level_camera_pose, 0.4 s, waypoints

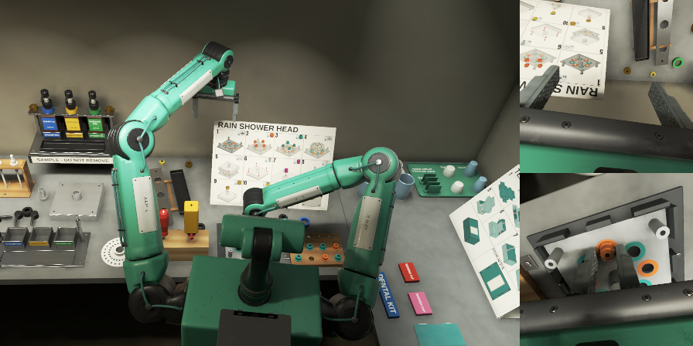R 87 1265 985, 0 100 0, -100 0 4, 23. L -51 955 1258, 0 100 0, -100 0 5, 110. Base. Camera 1306, 6 69 72, 100 -9 0
R522816496500600500400500504023 L487739565500600500400500505110 B500500500

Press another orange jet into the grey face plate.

R537803496500600500400500504029 L487739564
